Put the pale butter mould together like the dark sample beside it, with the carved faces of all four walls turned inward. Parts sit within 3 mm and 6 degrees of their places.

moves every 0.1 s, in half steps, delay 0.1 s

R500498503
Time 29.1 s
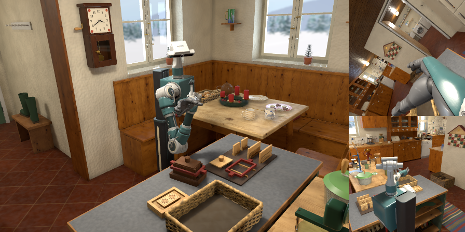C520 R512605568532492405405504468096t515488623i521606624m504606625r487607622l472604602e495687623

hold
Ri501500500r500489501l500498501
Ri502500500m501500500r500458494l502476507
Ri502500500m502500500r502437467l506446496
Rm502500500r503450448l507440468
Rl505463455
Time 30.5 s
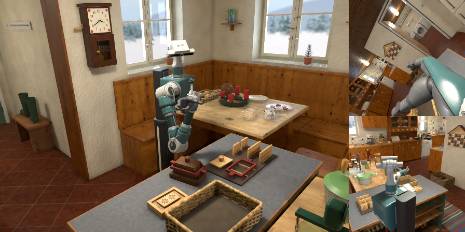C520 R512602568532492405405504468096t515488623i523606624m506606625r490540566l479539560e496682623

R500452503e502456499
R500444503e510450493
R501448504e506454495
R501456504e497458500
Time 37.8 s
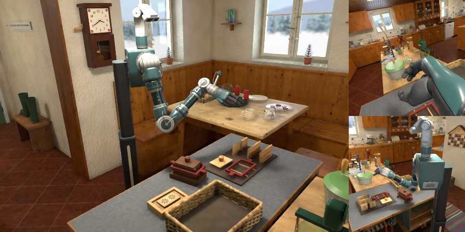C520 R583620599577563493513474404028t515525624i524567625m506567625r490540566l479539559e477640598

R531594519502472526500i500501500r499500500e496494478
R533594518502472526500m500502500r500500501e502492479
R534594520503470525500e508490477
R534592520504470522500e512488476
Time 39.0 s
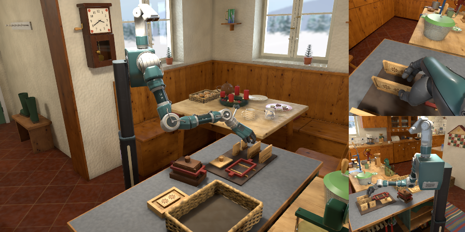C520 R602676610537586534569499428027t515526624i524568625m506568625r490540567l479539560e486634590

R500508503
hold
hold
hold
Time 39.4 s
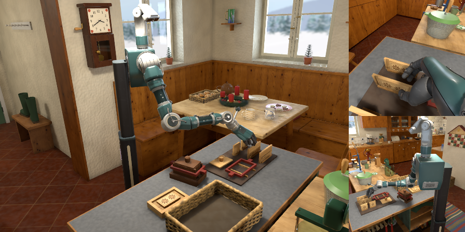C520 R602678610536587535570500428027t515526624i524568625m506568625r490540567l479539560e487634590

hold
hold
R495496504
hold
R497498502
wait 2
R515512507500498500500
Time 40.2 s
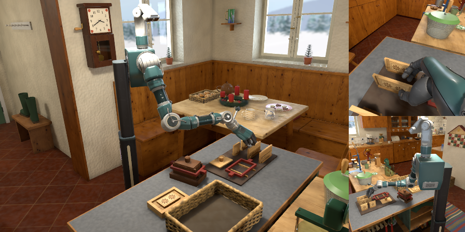C520 R602678610536587535570500428027t515526624i524568625m506568625r490540567l479539560e487634590

R531526512500496500500
R535532517
R526530516
R516528515
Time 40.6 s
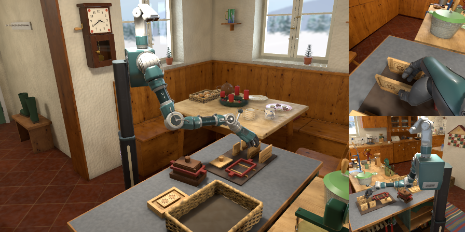C520 R609684613535587536571500430027t515526624i524568625m506568625r490540567l479539560e493634595

R511526515499500498500t500503500i500497500m500498500
R506516508t500506500i500495500m500496500
R501508504i500495500m500496500
Rt500505500i500495500m500496500
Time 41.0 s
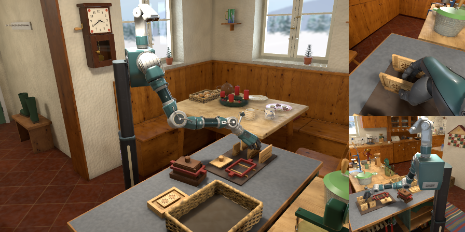C520 R611689615535587535571500430020t515529624i524564625m506565625r490540566l479539560e495634599

Rt500504500i500495500m500496500
R498502501t500504500i500495500m500496500
Rt500504500i500494500m500496500
Rt500505500i500494500m500496500
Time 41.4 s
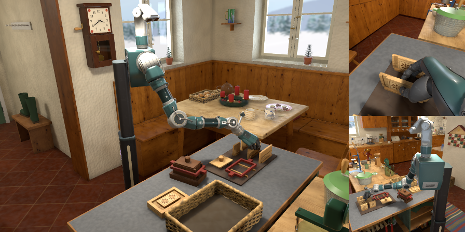C520 R611689615535587535571499430010t515534625i524558626m506560625r490540566l479539560e496634599

Rt500500499i500499499m500496500
Rt500500499m500495500
Rt500503499i499497499m501500500
Rt500508498i499494499m500499499r500500499l500500499
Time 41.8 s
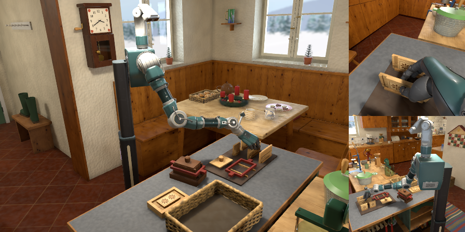C520 R611689615535587535571499430008t515534624i524557625m506557626r490540566l479539560e496634599

Rt501513497i499493499m500497498r500500497l500500497
Rt501514496i499492498m499495498
R496498501r500500497l501500497
R496478501i498492497r500500497e501494484
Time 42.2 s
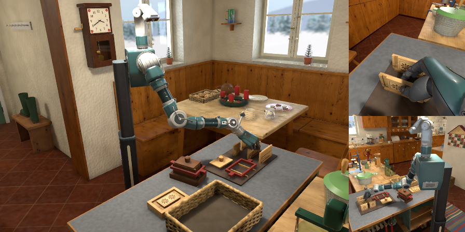C520 R611689615535587535571500430006t515536624i525556626m506557625r490540563l479539557e496634599

R493454497t501511497i498493498m500496498r500500497l501500498
R474438477t501510497i498494498m500497498r500500497l500500498
R448438456r500500497l500500498
R432448441500500500500t501511497m500496498l500500498
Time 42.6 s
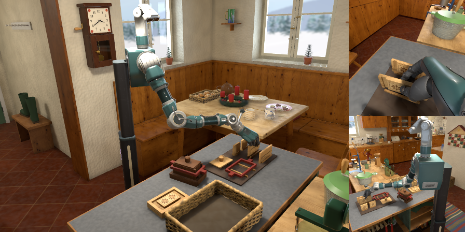C520 R608680612535587535571499430006t515536625i524556626m506557625r491540560l479539554e490633590

R425464434t502512497r499501498l500501498
R421476429t502513496i499493497m500495498e429478426
R420482427500502500500l500501499e424472426
R420486427r500501499l500501499
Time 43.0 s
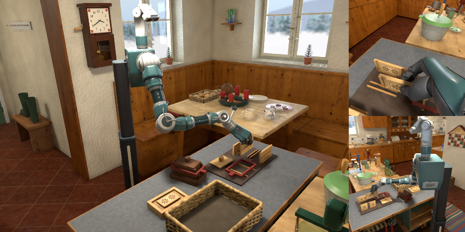C520 R591672597536587535571499429006t515536625i524556626m506557625r490540557l479540552e473629575

R418490428
R418492428500502500500
R418494428m499494497r500502499l500501499
R418496428e424448456
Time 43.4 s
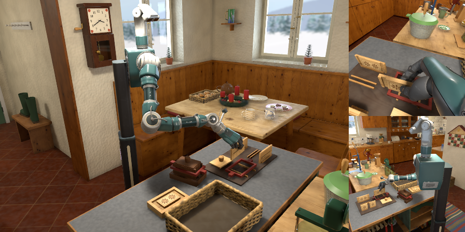C520 R574670581536587534570499428005t515536625i525556626m507557625r490541557l478541551e456621564

R420498427e426444460
R420500427500502500500e426444467
R418498428
R418498428500502500500
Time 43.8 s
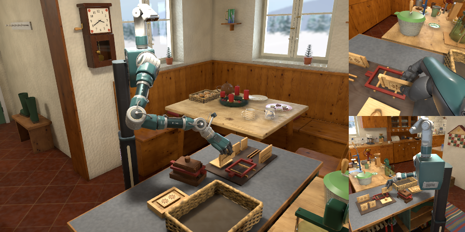C520 R557670565536587534569500428005t515536625i525556626m506557625r490543556l478542551e439609557

R418500428
R420500427500502500500
R421498429
R421498429e459432485
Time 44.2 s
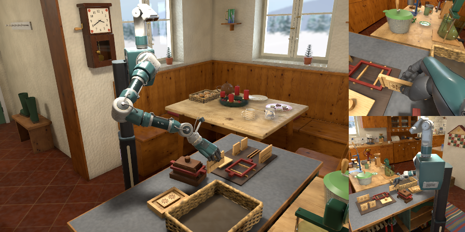C520 R540670550537586535569500427005t515536625i525556626m506557625r490543556l478542551e427596553

R422500430500502500500e460450497
R426502435e458478513
R430502442e460500524
R433502442498502501500e464510529
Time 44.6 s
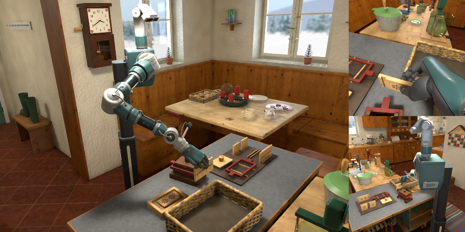C520 R523670535537586535568500427005t515536625i525556626m506557625r490543556l478542551e417590556

R430504437e465530540
R426506435t503513496e468562558
R423508435e482582567
R421512436502500499500e504582559
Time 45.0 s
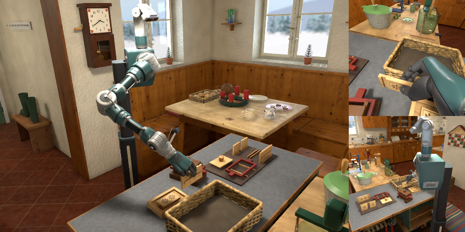C520 R507671520537587534567500426005t515536625i525556626m506557625r490543556l478542551e410601568

R423516438e518566539
R432522443
R446524453498502501500
R463522465
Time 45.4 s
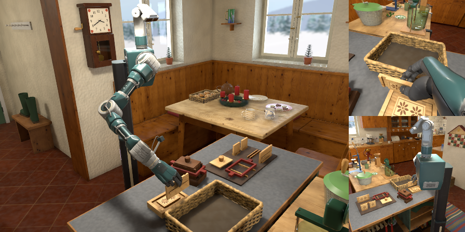C520 R491675506537586534567500426005t515536625i525556626m506557625r490543556l478542551e414611573

R480518482
R491514494
R497510500
hold
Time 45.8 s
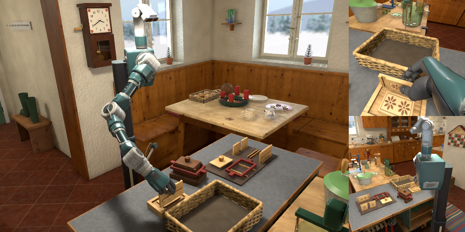C520 R487680502537586534567500425005t515536625i525556626m506557625r490543556l478542551e416612572

hold
hold
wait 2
R505500504
hold
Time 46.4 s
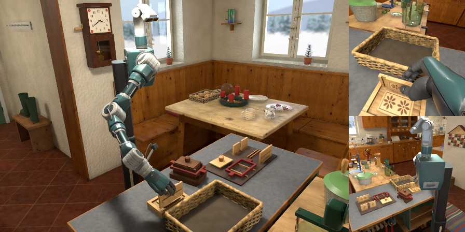C520 R487680502537587533566500425005t515536625i525556626m506557625r490543556l478542551e416612572

hold
hold
R501500504
R505502506501502502500
R506506508
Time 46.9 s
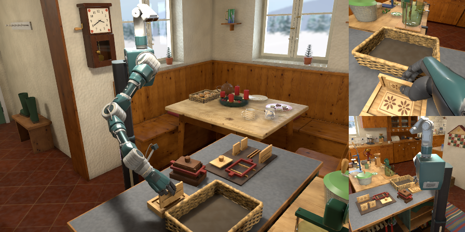C520 R487680502537587534566501425005t515536625i525556626m506557625r490543556l478542551e416613572

R506506508501502504500
R506508508
R507506507500502503500
R505508506501502502500
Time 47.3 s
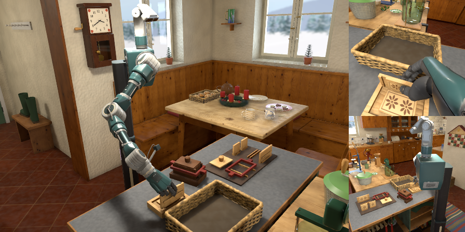C520 R489682503536587533565503424005t515536625i525556626m506557625r490543556l478542551e416613572

R504510505501502502500
R502510503
R502508503
R502508503
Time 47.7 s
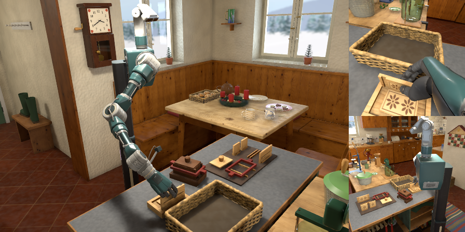C520 R489685503536587534564503423005t515536625i525556626m506557625r490543556l478542551e417614572

R502510503
R502508503
hold
R500502503
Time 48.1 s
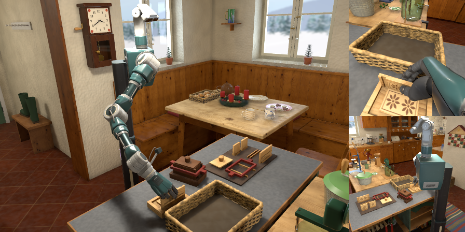C520 R489686503536587534564503423005t515536625i525556626m506557625r490543556l478542551e418615572

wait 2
Rt502507498i499496499m500497499
R501500504t500501500i500499500m500499500
Rt500499500i500501500m500501500
R501498504t500499500i500502500m500502500
Rt500498500i500502500m500503500
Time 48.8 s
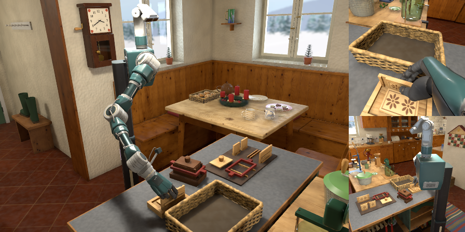C520 R489686503536587534564503423009t515534625i525557626m506558625r490543556l478542551e418614572

Rt500498500i500503500m500503500
Rt500493500i500509500m500507500r500498502l500499501
Rt500494499i499508499r500498506l501498505
Rr500500505l500498504
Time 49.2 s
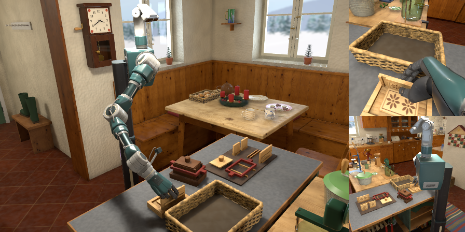C520 R489686503536587534564503423021t515528625i525565626m506565625r490541558l478541552e418614572

Rr500499503l501498506
R501498502r500500502
R501476502r500500502l501500504
R505450504499500498500t500499500i500501500m500502500r500500502l500500502
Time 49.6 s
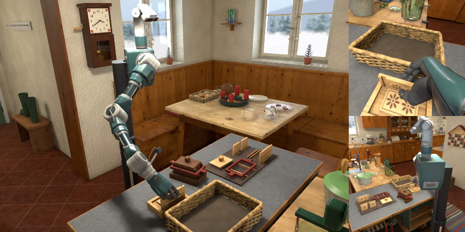C520 R489684503536587534564503423024t515527624i524566625m506566625r490541562l479539558e417614572

R528446524494502492500r500500502
R556460550487504482500r500500502
R575476566484506477500r500500502e488530548
R583486570484506475500e501538549
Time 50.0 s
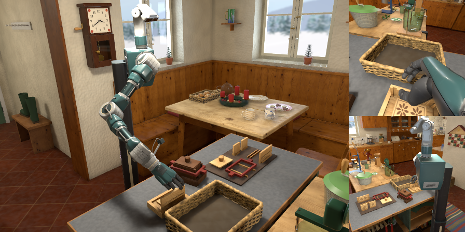C520 R499675512546585526562490422026t515526624i524567625m506568625r490541565l479539559e411615579

R585492569485504476500e511542546
R584496568486504481500e519544543
R585496569487504482500
R586496571488504484500
